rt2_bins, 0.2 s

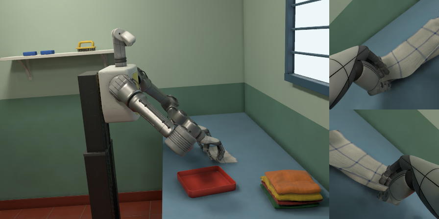R 523 -80 826, 13 3 -99, 98 17 13, 19, tips 16 33 134, 25 68 135, 6 68 135, -11 69 132. L 491 132 824, 14 2 -99, -98 -13 -14, 18, tips 16 -34 134, 25 -68 136, 6 -68 135, -11 -68 131. Base. Camera 312 -1725 1482, -2 98 -22, 100 1 -7

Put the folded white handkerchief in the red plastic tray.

0 125 128 129 127 136 128 195 128 126 128 128 129 128 128 129 128 128 130 128 125 127 129 127 137 128 197 128 129 128 128 127 128 128 127 128 128 127 128 128 128 128
